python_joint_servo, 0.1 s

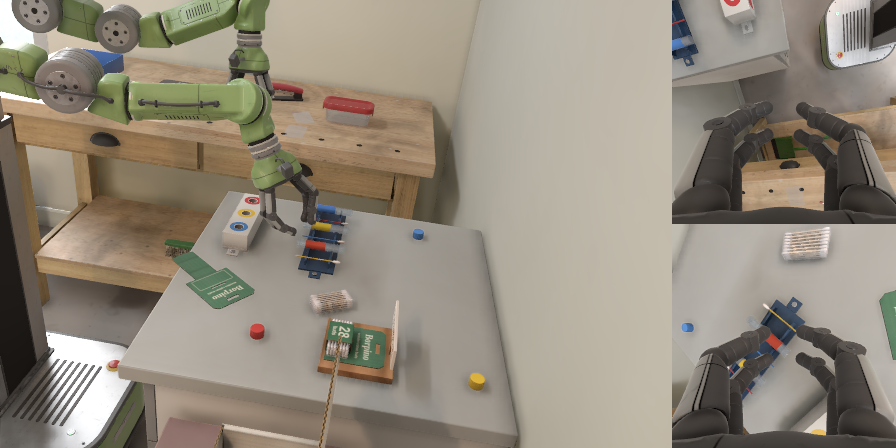R joints -12 8 60 25 146 79 -45, 691 -114 89, 47 -9 -88, -72 -61 -33, 28, tips 18 -22 147, 18 22 147, -18 22 147, -18 -22 147. L joints 12 -21 87 48 131 145 101, 496 246 176, 8 -14 -99, -97 22 -11, 25, tips 18 21 147, 18 -20 147, -18 -20 147, -18 20 147. Torso joints 836. Base. Camera 831 -1124 679, -5 87 -50, 99 13 11
right.servo_j([-0.212, 0.141, 1.050, 0.445, 2.543, 1.385, -0.783])
right.gripper.move(0.028)
right.move_thumb(0.018, -0.022, 0.147)
right.move_index(0.018, 0.022, 0.147)
right.move_middle(-0.018, 0.022, 0.147)
right.move_ring(-0.018, -0.022, 0.147)
left.servo_j([0.204, -0.359, 1.527, 0.831, 2.293, 2.533, 1.756])
left.gripper.move(0.025)
left.move_thumb(0.018, 0.021, 0.147)
left.move_index(0.018, -0.020, 0.147)
left.move_middle(-0.018, -0.020, 0.147)
left.move_ring(-0.018, 0.020, 0.147)
torso.move(0.836)
base.move(0.000, 0.000, 0.000)

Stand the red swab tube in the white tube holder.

right.servo_j([-0.216, 0.165, 1.012, 0.414, 2.603, 1.244, -1.154])
right.move_thumb(0.018, -0.022, 0.146)
left.servo_j([0.205, -0.359, 1.528, 0.831, 2.293, 2.534, 1.755])
left.gripper.move(0.026)
left.move_index(0.018, -0.021, 0.147)
left.move_middle(-0.018, -0.021, 0.147)
left.move_ring(-0.018, 0.021, 0.147)
